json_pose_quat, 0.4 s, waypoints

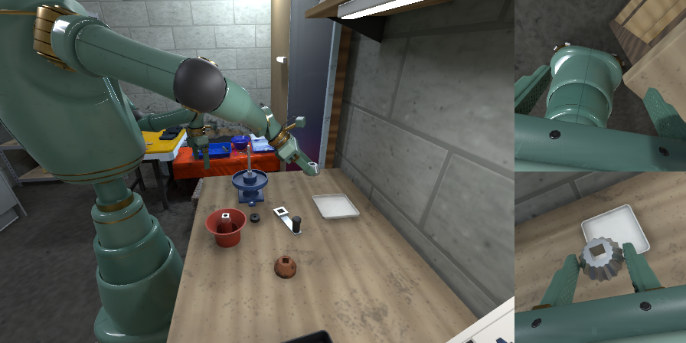R 547 -458 142, 56 -45 -69, -62 -78 0, 52. L 348 -22 55, 0 0 -100, 0 -100 0, 110. Base. Camera 46 -913 473, 49 74 -46, 83 -56 -3
{"right": {"position": [0.547, -0.458, 0.142], "rotation": [0.130, 0.868, -0.304, 0.371], "gripper": 0.052}, "left": {"position": [0.348, -0.022, 0.055], "rotation": [0.000, -1.000, 0.000, 0.001], "gripper": 0.110}, "base": [0.000, 0.000, 0.000]}

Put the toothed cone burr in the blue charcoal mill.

{"right": {"position": [0.457, -0.352, 0.222], "rotation": [0.131, 0.867, -0.305, 0.371], "gripper": 0.038}, "left": {"rotation": [0.000, -1.000, 0.000, 0.000]}}
